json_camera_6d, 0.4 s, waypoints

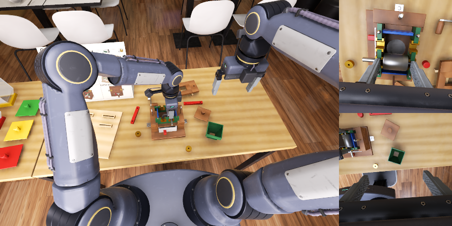R 211 -79 527, 0 54 84, 99 -9 6, 110. L 4 -14 731, 0 54 84, -11 -84 54, 60. Base. Camera 734, 0 -54 -84
{"right": {"position": [0.211, -0.079, 0.527], "rotation": [-0.108, -0.839, 0.534, 0.994, -0.092, 0.058], "gripper": 0.110}, "left": {"position": [0.004, -0.014, 0.731], "rotation": [-0.993, 0.099, -0.058, -0.115, -0.837, 0.536], "gripper": 0.060}, "base": [0.000, 0.000, 0.000]}

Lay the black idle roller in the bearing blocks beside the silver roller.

{"right": {"position": [0.210, -0.079, 0.526], "rotation": [-0.108, -0.838, 0.534, 0.994, -0.092, 0.058], "gripper": 0.110}, "left": {"position": [-0.007, -0.027, 0.705], "rotation": [-0.993, 0.100, -0.059, -0.116, -0.837, 0.535], "gripper": 0.064}, "base": [0.000, 0.000, 0.000]}
